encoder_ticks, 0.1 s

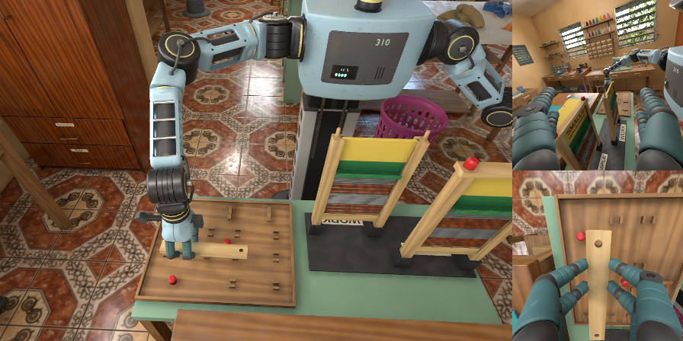R joints 101 57 -125 72 -76 66 10, 530 -431 900, 3 0 -100, -100 0 -3, 23, tips 18 -19 130, 19 21 131, -19 20 131, -19 -19 130. L joints 8 45 56 118 -44 96 -128, 315 322 1295, 35 -93 -7, -92 -33 -22, 112, tips 19 66 131, 19 -66 131, -19 -66 131, -19 66 131. Torso joints 729. Base. Camera 890 -250 1556, -69 -2 -73, -4 100 1
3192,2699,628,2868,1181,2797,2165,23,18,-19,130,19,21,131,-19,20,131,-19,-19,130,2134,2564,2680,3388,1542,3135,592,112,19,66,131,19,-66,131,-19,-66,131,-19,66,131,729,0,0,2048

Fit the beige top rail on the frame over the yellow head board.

3313,2767,642,2990,1136,2884,2228,8,18,8,116,19,-20,105,-19,-21,105,-19,19,106,2134,2564,2681,3388,1542,3135,592,112,19,66,131,19,-66,131,-19,-66,131,-19,66,131,729,0,0,2048
